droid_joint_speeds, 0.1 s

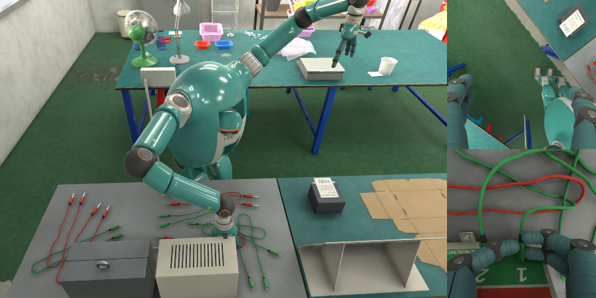R joints 81 84 -94 107 83 -58 -3, 430 -390 39, 7 -5 -100, 69 73 1, 2, tips 0 -11 129, 12 8 130, -12 10 131. L joints 155 84 -112 79 -57 116 -66, 397 382 522, 0 0 -100, 0 -100 0, 126, tips 0 75 145, 12 -74 147, -12 -74 147. Torso joints 470. Base. Camera 811 -860 1052, -49 58 -65, 75 66 2

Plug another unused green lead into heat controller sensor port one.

[0.01, 0.02, 0.01, 0.00, 0.02, -0.02, -0.02, 1.00, 0.000, -0.115, 0.085, 0.000, 0.105, 0.055, 0.000, 0.110, 0.060, 0.00, 0.00, 0.00, 0.01, 0.00, 0.00, 0.00, 0.00, 0.000, 0.000, 0.000, 0.000, 0.000, 0.000, 0.000, 0.000, 0.000, 0.000, 0.000, 0.000, 0.00]
